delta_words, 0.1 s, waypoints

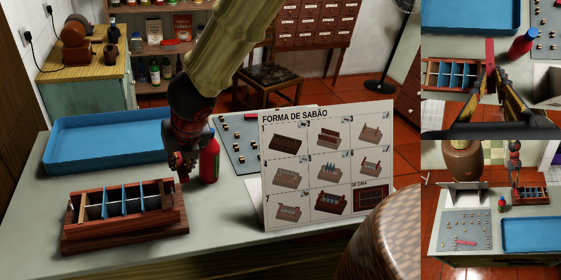R -65 495 551, -14 90 41, 95 1 31, 21. Base. Camera 678, 1 61 79, 100 -1 0

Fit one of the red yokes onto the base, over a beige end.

R left 11 down 21 near 17 tipnear 1 cw 3 close 21 B500500500
